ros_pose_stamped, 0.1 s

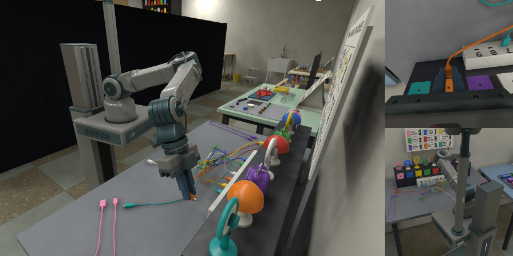R 587 -373 149, 36 -11 -93, 28 96 -1, 12. Camera 729 -751 526, -32 85 -42, 93 37 4
pose: {position: {x: 0.5873, y: -0.3729, z: 0.1495}, orientation: {x: 0.138, y: 0.971, z: -0.032, w: 0.190}}
gripper: {position: 0.0120}

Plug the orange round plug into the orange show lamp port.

pose: {position: {x: 0.6193, y: -0.3925, z: 0.1437}, orientation: {x: 0.105, y: 0.975, z: -0.027, w: 0.195}}
gripper: {position: 0.0000}
